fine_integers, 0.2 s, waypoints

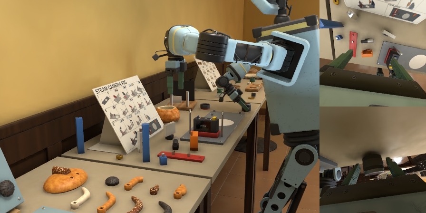R 259 -431 876, -69 -13 -71, 18 -98 1, 75. L 420 306 1103, 0 0 -100, 0 -100 0, 110. Base. Camera -139 1731 1376, 40 -89 -22, -91 -40 -2
25898,-43121,87607,28253,2558,-11593,7502,42044,30554,110266,31381,12,-53,11000,0,0,0

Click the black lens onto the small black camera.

25883,-43141,87551,28262,2557,-11574,7502,42062,30587,110253,31380,13,-54,11000,1,0,-3
